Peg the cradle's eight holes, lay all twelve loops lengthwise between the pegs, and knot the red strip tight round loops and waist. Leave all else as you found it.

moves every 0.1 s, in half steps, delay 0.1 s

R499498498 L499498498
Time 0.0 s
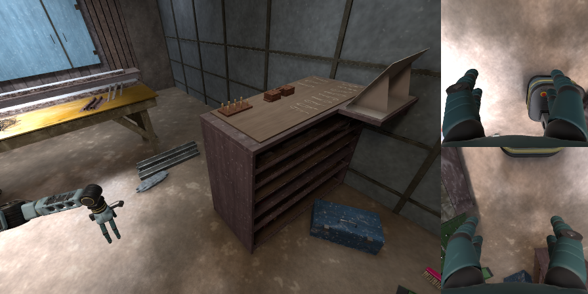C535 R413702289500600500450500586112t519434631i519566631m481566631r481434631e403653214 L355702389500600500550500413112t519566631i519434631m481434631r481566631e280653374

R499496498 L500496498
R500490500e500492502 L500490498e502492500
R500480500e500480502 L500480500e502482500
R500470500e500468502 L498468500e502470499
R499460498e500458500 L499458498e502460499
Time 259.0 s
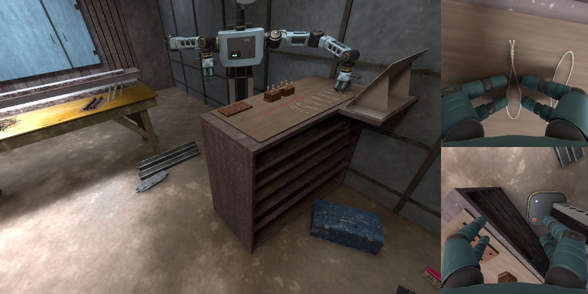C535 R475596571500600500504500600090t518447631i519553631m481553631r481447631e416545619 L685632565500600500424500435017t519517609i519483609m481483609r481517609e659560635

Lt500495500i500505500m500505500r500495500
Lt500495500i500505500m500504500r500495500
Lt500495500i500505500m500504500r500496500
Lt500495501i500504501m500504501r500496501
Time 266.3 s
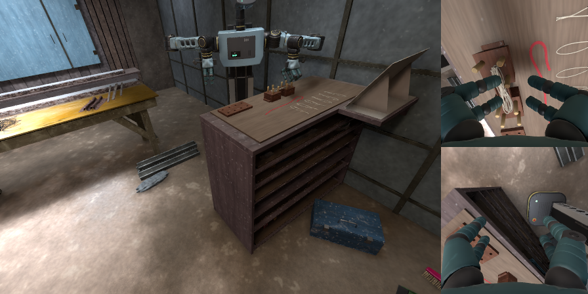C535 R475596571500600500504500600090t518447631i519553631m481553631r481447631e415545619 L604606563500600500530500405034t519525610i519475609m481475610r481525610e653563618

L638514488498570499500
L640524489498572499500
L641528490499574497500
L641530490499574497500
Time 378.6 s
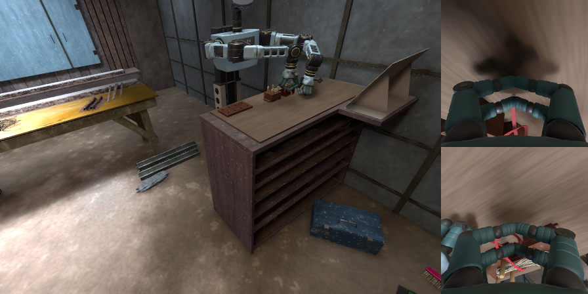C535 R593613543500600500400500491000t519497609i519506609m481505610r481495610e516553542 L620630557479598499505500400000t519504607i519495607m481495608r481505608e639564633

hold
hold
R497498501
hold
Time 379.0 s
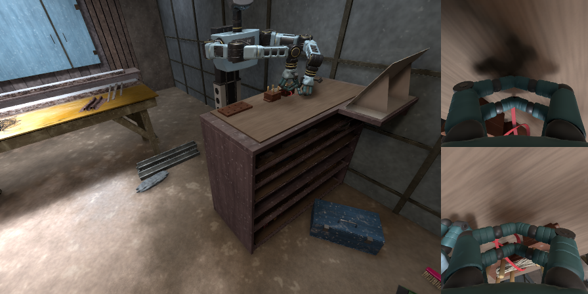C535 R592614543500600500400500491000t519497609i519506609m481505610r481495610e516553542 L620630557479598499505500400000t519504607i519495607m481495608r481505608e639564633

hold
hold
hold
hold
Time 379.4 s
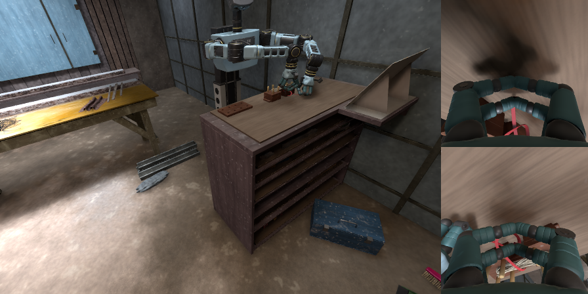C535 R593613543500600500400500491000t519497609i519506609m481505610r481495610e516553542 L620630557479598499505500400000t519504607i519495607m481495608r481505608e639564633

hold
hold
hold
hold
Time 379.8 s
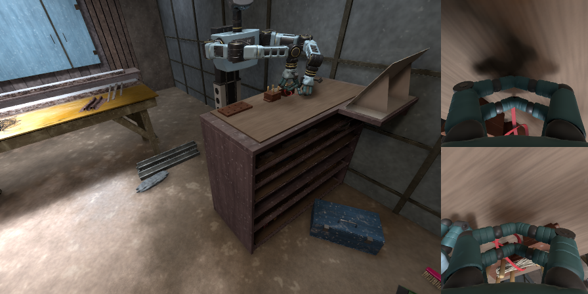C535 R593613543500600500400500491000t519497609i519506609m481505610r481495610e516553542 L620630557479598499505500400000t519504607i519495607m481495608r481505608e639564633

hold
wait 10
R489484502500526500500
R479468503501552498500e482476491
R468456513509570496500e466474483 L499494497e495492492
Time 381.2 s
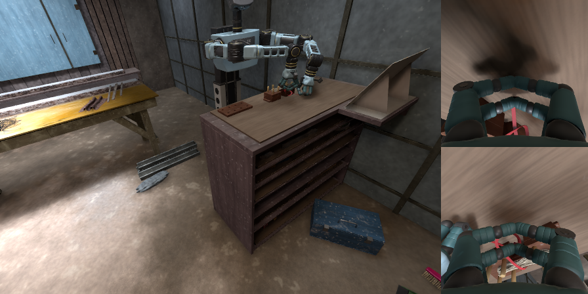C535 R592612543500600500400500499000t519497609i519506609m481505610r481495610e516553541 L620630557479598499505500400000t519504607i519495607m481495608r481505608e639564633

R463452521519570493500 L501488491499500502500
R460452536528566489500 L502484485501500503500
R458454544532562487500 L502486485500498504500
R456460550533558485500 L504486483
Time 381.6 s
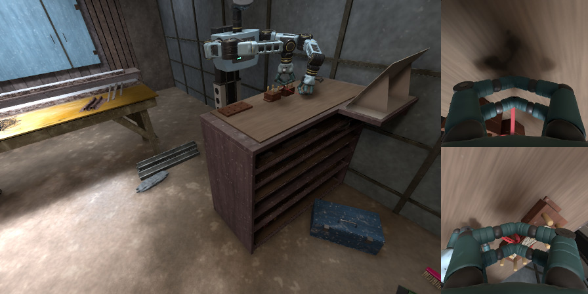C535 R586604547507599510408502540000t519497609i519506609m481505610r481495610e507549537 L620629555478597499505500400000t519504607i519495607m481495608r481505608e639562632

R454468554531554484500 L502484485500500504500
R452476557527548484500 L502484485
R451484561522542483500 L502484485
R451494561520538484500 L504484483499504497500
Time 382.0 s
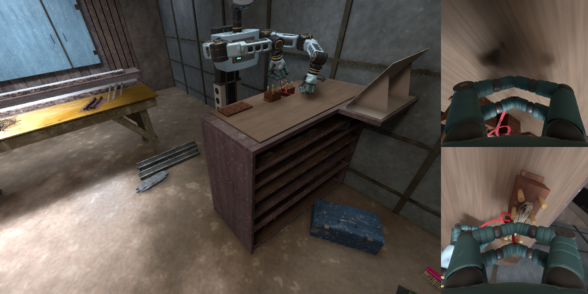C535 R579599557522595522426502567000t519497609i519506609m481505610r481495610e493549532 L621626552475597499505500400000t519504607i519495607m481495608r481505608e637562629

R451504561517534485500 L506484483498508489500
R452516560511534490500 L507484481498514480500
R453526555506532499500 L507484481498516473500
R454534554500532504500 L506486480499518471500
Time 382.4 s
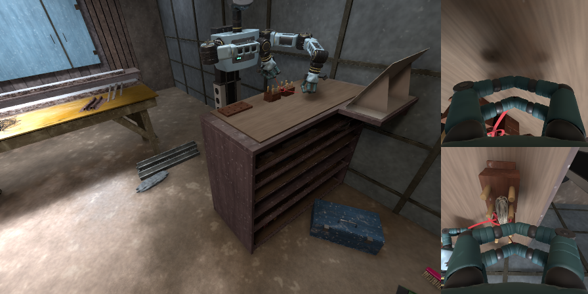C535 R571600567534591523442501582000t519497609i519506609m481505610r481495610e480551531 L623624549482598500499500400000t519504607i519495607m481495608r481505608e636560626

R456540550498532506500 L506486480499518471500
R463544547498530506500 L507488478499516476500
R467548545497528508500 L508486477498514480500
R473550542497524508500 L509488475497512486500
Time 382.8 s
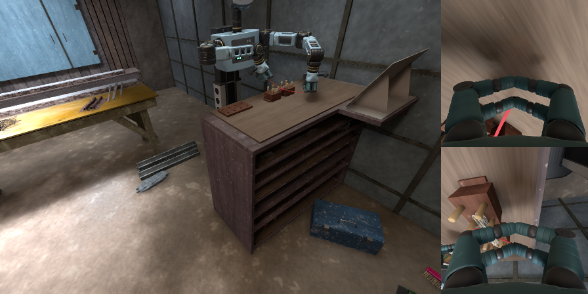C535 R564607575535592516459500591000t519497609i519506609m481505610r481495610e478551531 L624621545498600500489500401000t519504607i519495607m481495608r481505608e632557621

R480550539497520508500e531508500 L507488474498510489500
R488534526 L510490473498508492500
R494516513 L508490472498508492500
R497504505 L508490472498508492500
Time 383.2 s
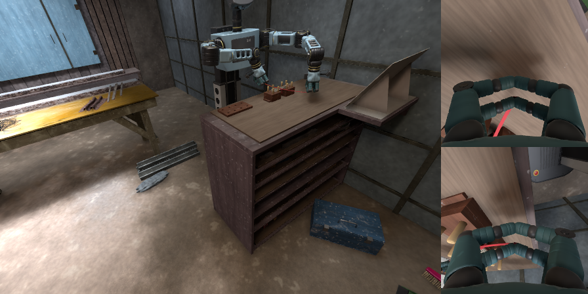C535 R561615581533594511469500595000t519497609i519506609m481505610r481495610e482553530 L626620540504600500483500402000t519504607i519495607m481495608r481505608e629556617

L507490474498506492500
L505492482499504494500
hold
hold
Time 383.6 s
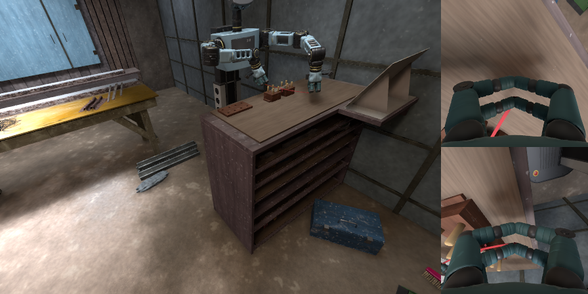C535 R561615581533594511469500595000t519497609i519506609m481505610r481495610e482553530 L628618535508600499479501402000t519504607i519495607m481495608r481505608e625555613

hold
hold
hold
R501500503
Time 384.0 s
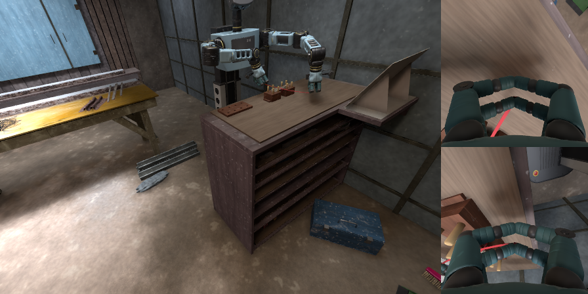C535 R561615581533594511469500595000t519497609i519506609m481505610r481495610e482553530 L628618535508600499479501402000t519504607i519495607m481495608r481505608e625555612

hold
R501502503
hold
R499500502
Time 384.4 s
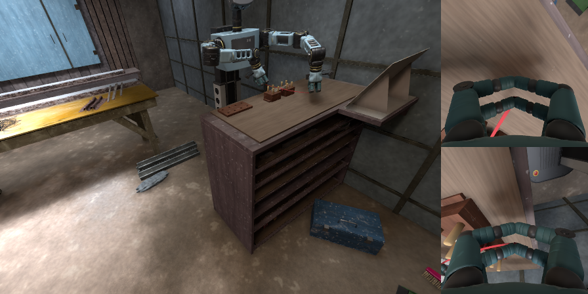C535 R561616581533594511469500595000t519497609i519506609m481505610r481495610e482553530 L628618535508600499479501402000t519504607i519495607m481495608r481505608e625555612

hold
hold
hold
hold
hold
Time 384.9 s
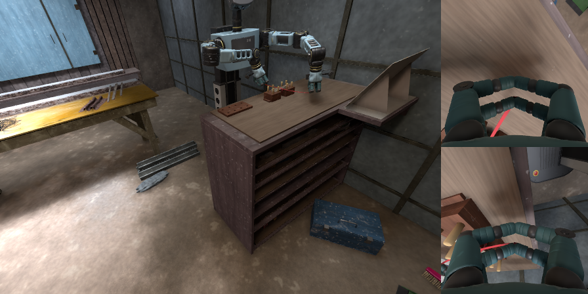C535 R561616581533594511469500595000t519497609i519506609m481505610r481495610e482553530 L628618535508600499479501402000t519504607i519495607m481495608r481505608e625555612

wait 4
R495500508503500502500 L508496491495502492500
R490502515507500504500 L517494480494506484500
R488502519508500505500 L523494472492508479500
R487502520510500506500 L525494468493508477500
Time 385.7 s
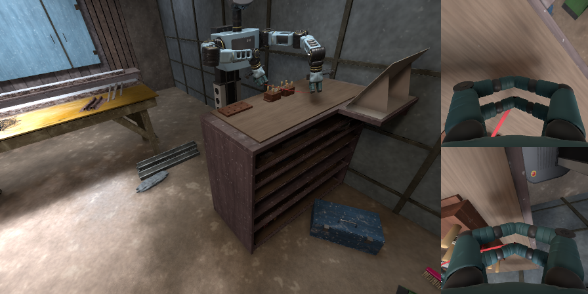C535 R560616582531594513469497595000t519497609i519506609m481505610r481495610e482553530 L630618533514599496477500403000t519504607i519495607m481495608r481505608e624555612

R487502520510500506500 L523494467492506476500
R487502520510500506500 L525494468492506476500
R486504522510500506500 L525494468492506476500
R486504522510500506500 L525494471492508476500
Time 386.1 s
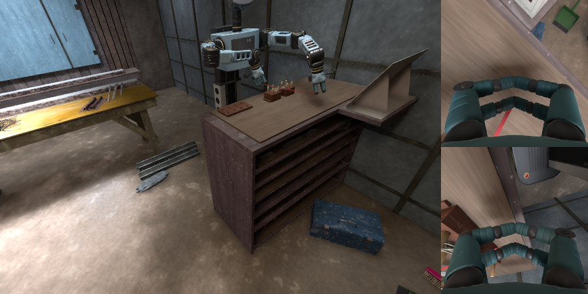C535 R558616586528594519469490595000t519497609i519506609m481505610r481495610e482554530 L634617527527596491473499404000t519504607i519495607m481495608r481505608e620555608

R486504522510500506500 L525494471492508476500
R487502520510500506500 L524494470492508476500
R487502520510500506500 L525494468493506477500
R486502522510500506500 L525496468493506477500
